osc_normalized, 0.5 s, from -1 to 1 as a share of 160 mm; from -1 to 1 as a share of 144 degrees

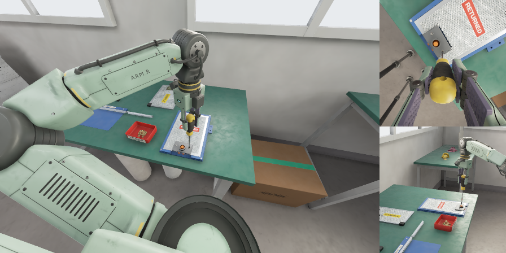R 557 96 193, 0 0 -100, 84 -54 0, 31. Base. Head 13 47. Camera 234 19 530, 67 16 -73, 23 -97 0

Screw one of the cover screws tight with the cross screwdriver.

[0.011, -0.002, -0.003, -0.001, -0.001, 0.426, 0.64, 0.000, 0.000, 0.000, 0.000, 0.000]
